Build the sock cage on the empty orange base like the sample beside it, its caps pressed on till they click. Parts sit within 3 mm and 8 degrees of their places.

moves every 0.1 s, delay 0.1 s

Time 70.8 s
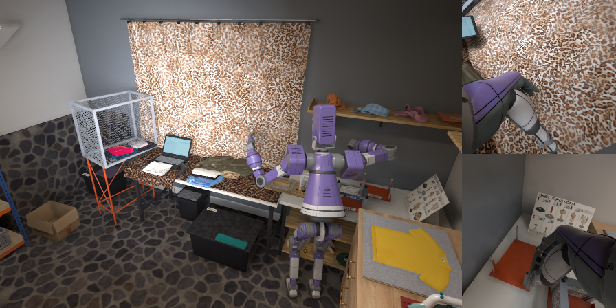C526 R784765756516594531588501452024t515526624i524566625m506566625r490542556e785712686 L563724798577502564564500423096t515512623i521394624m504394625r487393622e568776701

R564498506
R566498506500501499500
R566498506500501499500
R566498506
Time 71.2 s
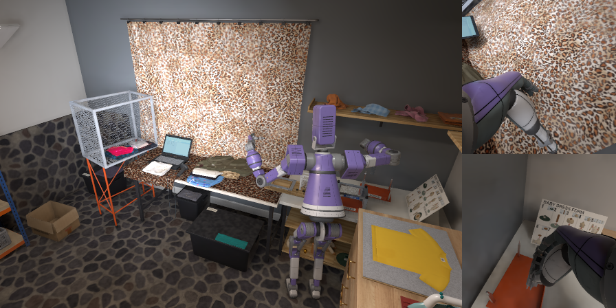C526 R811764758516594531587501451024t515526624i524565625m506566625r490542556e786715681 L563724798577502564564500423096t515512623i521394624m504394625r487393622e568776701

R564499506
R565500506501501498500
R563505505
R558511505500501499500
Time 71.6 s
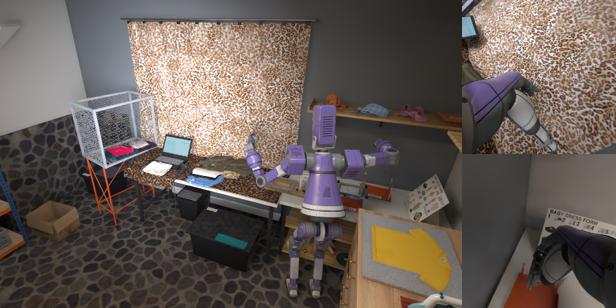C526 R839765761517594531587501450024t515526624i524565625m506566625r490542556e785714687 L563724798577502564564500423096t515512623i521394624m504394625r487393622e568776701

R545515504
R526518503
R511515502
R504508501
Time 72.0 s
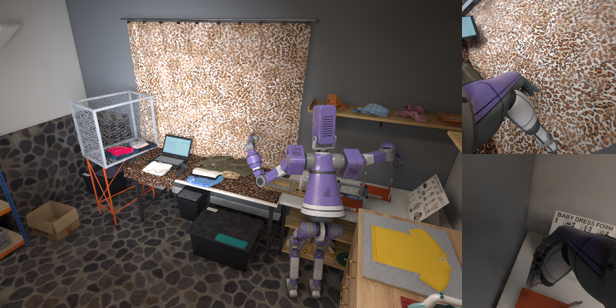C526 R852773762517594531587501450024t515526624i524565625m506566625r490542556e783716696 L563724798577502564564500423096t515512623i521394624m504394625r487393622e568776701

hold
hold
R500500500500500499500
hold
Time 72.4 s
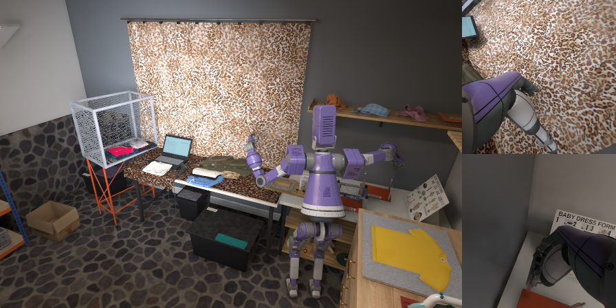C526 R852773762518593531587500450024t515526624i524565625m506566625r490542556e783716696 L563724798577502564564500423096t515512623i521394624m504394625r487393622e568776701

hold
R499499500
R499499500500499500500
R499501500
R499504500
